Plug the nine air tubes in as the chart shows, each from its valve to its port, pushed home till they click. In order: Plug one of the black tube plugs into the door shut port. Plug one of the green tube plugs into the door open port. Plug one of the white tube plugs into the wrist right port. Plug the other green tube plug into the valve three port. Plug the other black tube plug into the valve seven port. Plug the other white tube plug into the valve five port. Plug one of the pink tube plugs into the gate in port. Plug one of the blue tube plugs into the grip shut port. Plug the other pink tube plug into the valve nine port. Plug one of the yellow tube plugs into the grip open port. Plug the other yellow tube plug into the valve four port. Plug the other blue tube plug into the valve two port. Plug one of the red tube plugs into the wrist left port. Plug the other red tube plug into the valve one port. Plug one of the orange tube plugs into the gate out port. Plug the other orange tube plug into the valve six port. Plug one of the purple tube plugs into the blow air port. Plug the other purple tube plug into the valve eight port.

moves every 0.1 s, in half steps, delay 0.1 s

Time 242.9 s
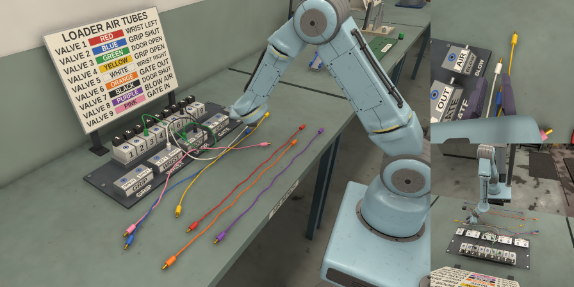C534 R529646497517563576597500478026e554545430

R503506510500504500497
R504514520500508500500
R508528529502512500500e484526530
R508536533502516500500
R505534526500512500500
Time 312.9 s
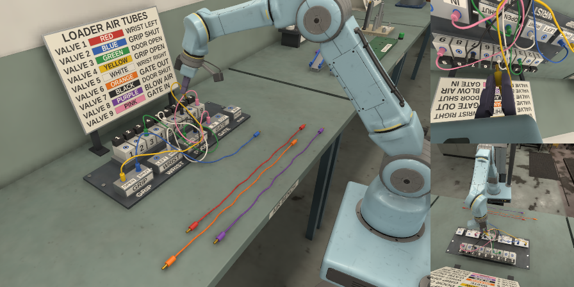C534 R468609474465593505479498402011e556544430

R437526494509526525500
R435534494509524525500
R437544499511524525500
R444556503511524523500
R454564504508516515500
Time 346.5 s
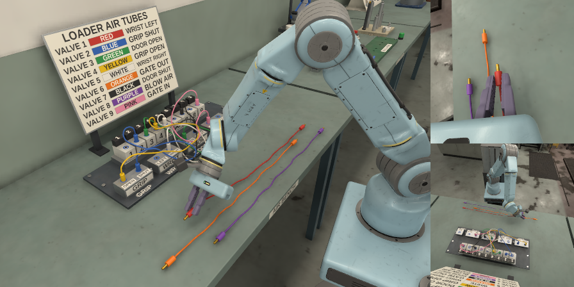C534 R477644386458571444420500560011e547544396

R492440521528482483500
R491442523528484483500
R491446527528484483500
R490452531528484484500
R490456533529484486500
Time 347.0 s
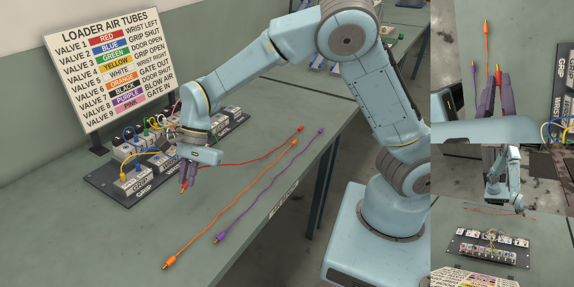C534 R474627393479589459411500546011e552540391

R488460538531482486500
R485466540531482486500
R485474544529484488500e476518485
R484480548529484490500
R482484549531484490500
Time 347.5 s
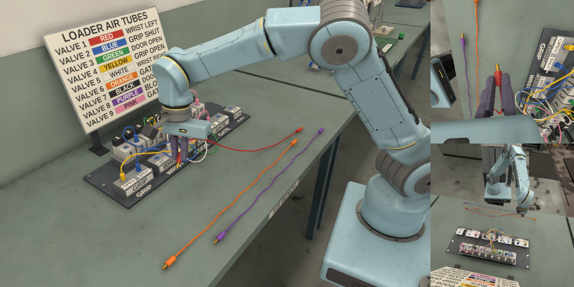C534 R471616404495599484405500532011e548543388

R482490551531484492500
R482494553532482494500
R482498555532482494500
R480502553532484494500
R476508551532484496500
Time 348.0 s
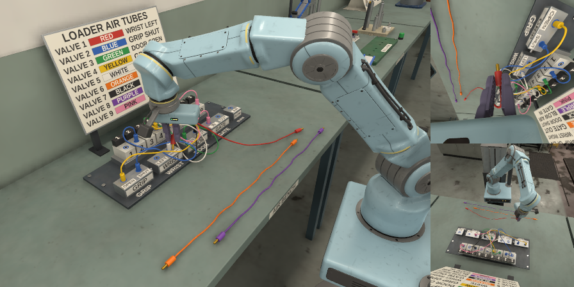C534 R466613418502599514401500515011e541548386

R472514554532484496500
R470520552532484498500
R468526548532484500500
R465534545532484500500
R461544541532482502500
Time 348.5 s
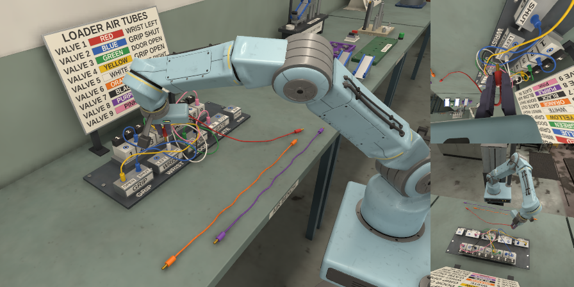C534 R459617431501592540400500501011e534557384

R462554535531484502500
R469560526520490502500
R476562521508496503500
R486550514
R493536505
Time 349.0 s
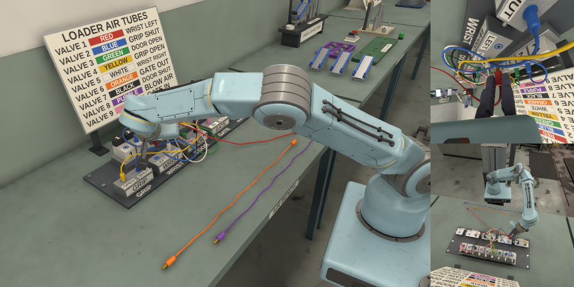C534 R449633441493579561401500489011e525569381

R496520500
R500508500
R500504500
R500502500
hold
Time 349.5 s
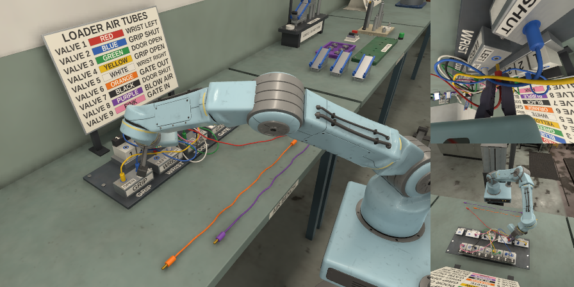C534 R448638442492579561401499489011e523571381

hold
R500506500502500498500
R500510500
R500514500502500500500
R500514500
R500520500
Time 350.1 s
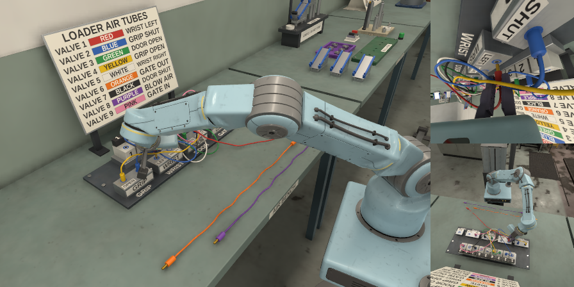C534 R448640442493579562401500489011e523573381

R500526500
R500536500
R500532500
R500530500
hold
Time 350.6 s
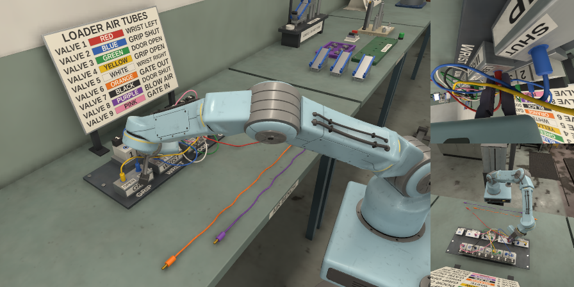C534 R448644442493578562401500488011e521575380

hold
R500514502498500498500
R500506502500500500510
R500504502500500500507
hold
hold
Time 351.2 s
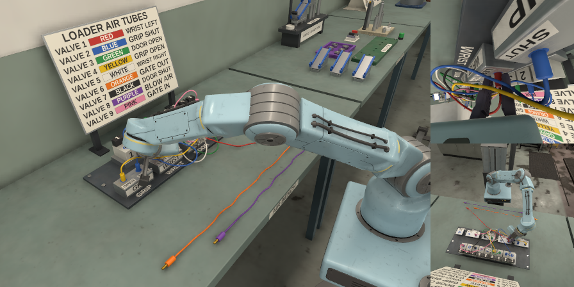C534 R448645442492577563401500488018e521575379

R500498500
R500490496
R497478490
R498460480
R501444476
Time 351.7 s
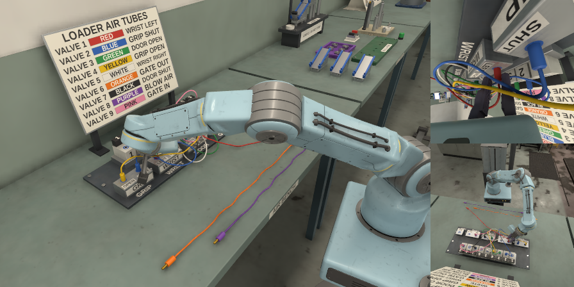C534 R447642441493577563401500489018e522574379

R504420481
R505404489500498500500
R518410500492490499500
R535424510483482496500
R553442522479476496500
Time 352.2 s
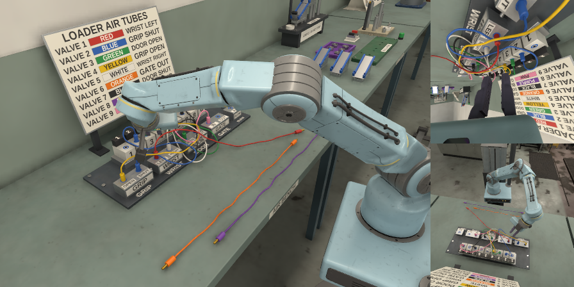C534 R449621437491579561401500485018e529563379

R561462523477472495500
R565478522477472493500
R565486524477472493500
R565492524479472490500
R563494523478472488500
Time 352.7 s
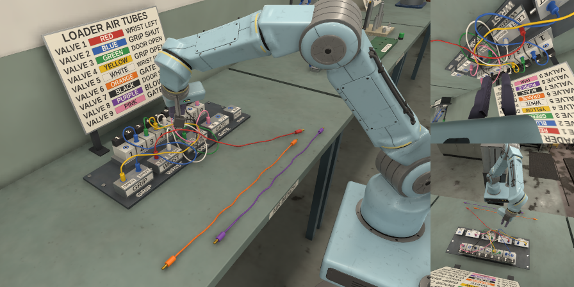C534 R467610444482591537409499458018e547543392

R561498521478472488500
R561500523480472488500
R561504523482472486500
R559506521482470484500
R557506521482472484500
